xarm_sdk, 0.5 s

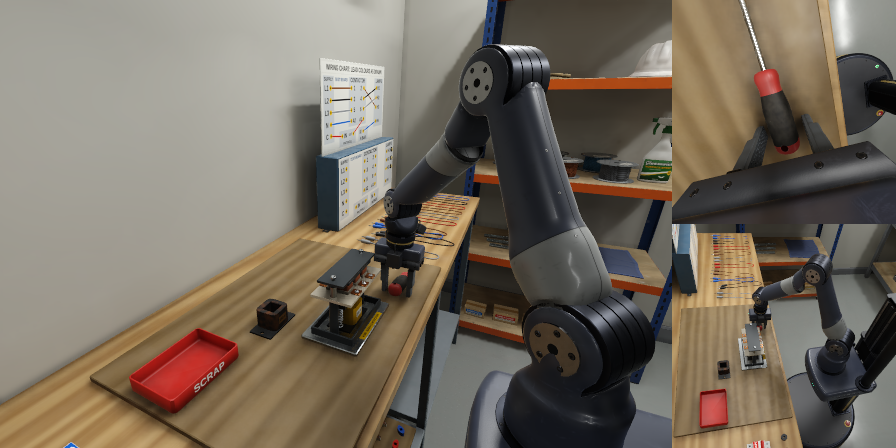R 379 -277 25, 1 0 -100, -100 5 0, 52. Base. Camera 194 477 489, 39 -85 -36, -91 -42 -1
arm.set_servo_cartesian([379.0, -276.5, 24.7, -179.7, 0.1, -93.1])
arm.set_gripper_position(399)
base.move(0.0, 0.0, 0.0)

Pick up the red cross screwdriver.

arm.set_servo_cartesian([378.8, -277.4, 24.7, -179.9, 0.1, -93.0])
arm.set_gripper_position(90)
